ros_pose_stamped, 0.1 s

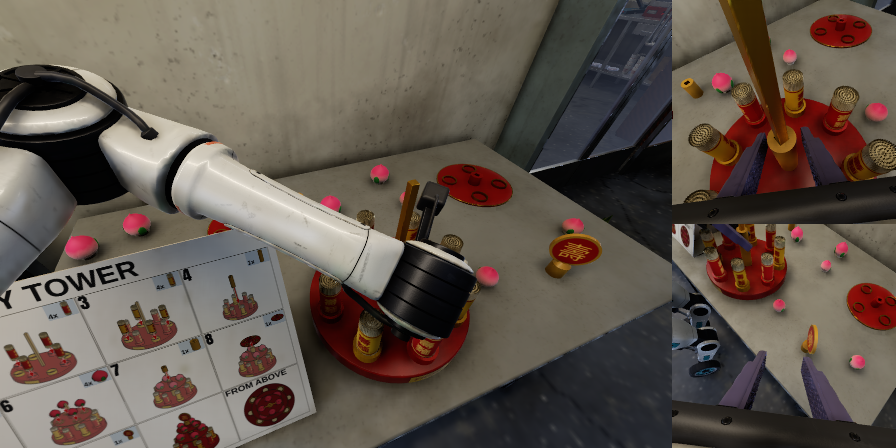R 387 -539 231, 28 50 -82, 87 -50 0, 52. L 448 -101 119, 68 -12 -73, -18 -98 0, 50. Base. Head 0 44. Camera 152 0 492, 72 0 -69, 0 -100 0
right_pose: {position: {x: 0.3868, y: -0.5388, z: 0.2314}, orientation: {x: -0.825, y: -0.479, z: -0.260, w: 0.152}}
right_gripper: {position: 0.0518}
left_pose: {position: {x: 0.4479, y: -0.1013, z: 0.1186}, orientation: {x: 0.925, y: -0.083, z: 0.369, w: 0.034}}
left_gripper: {position: 0.0496}
base: {forward: 0.0000, left: 0.0000, turn_left: 0.000}
head: {pan: -0.001, tilt: 0.767}

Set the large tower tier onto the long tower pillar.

right_pose: {position: {x: 0.3868, y: -0.5387, z: 0.2313}, orientation: {x: -0.825, y: -0.479, z: -0.260, w: 0.152}}
left_pose: {position: {x: 0.4489, y: -0.1013, z: 0.1316}, orientation: {x: 0.925, y: -0.083, z: 0.369, w: 0.034}}
base: {forward: 0.0000, left: 0.0001, turn_left: 0.000}
